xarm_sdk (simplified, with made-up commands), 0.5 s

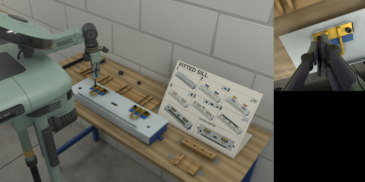R 555 219 138, 3 -1 -100, -17 -98 0, 5. Base. Camera -156 -898 976, 54 60 -59, 75 -67 1
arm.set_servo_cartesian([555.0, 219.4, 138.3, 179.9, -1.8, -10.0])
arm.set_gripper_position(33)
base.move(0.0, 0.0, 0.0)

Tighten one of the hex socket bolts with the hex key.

arm.set_servo_cartesian([554.0, 217.8, 138.3, 180.1, -1.8, -27.3])
arm.set_gripper_position(0)
base.move(-0.2, 0.1, 0.0)
